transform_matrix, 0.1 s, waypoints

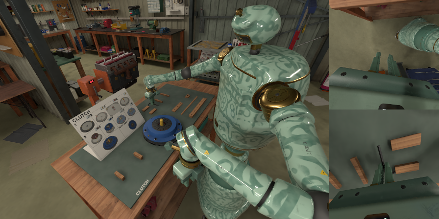R 544 -416 43, 0 0 -100, 56 83 0, 6. L 347 349 208, 0 0 -100, -79 -62 0, 21. Base. Camera 399 642 750, 4 -80 -59, -100 0 -7
right matrix: -0.827 0.562 -0.004 0.544 0.562 0.827 -0.002 -0.416 0.002 -0.004 -1.000 0.043; gripper: 0.006
left matrix: 0.617 -0.787 0.005 0.347 -0.787 -0.617 -0.001 0.349 0.004 -0.003 -1.000 0.208; gripper: 0.021
base: 0.000 0.000 0.000

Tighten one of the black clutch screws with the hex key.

right matrix: -0.829 0.559 0.005 0.547 0.559 0.829 -0.001 -0.411 -0.005 0.002 -1.000 0.047
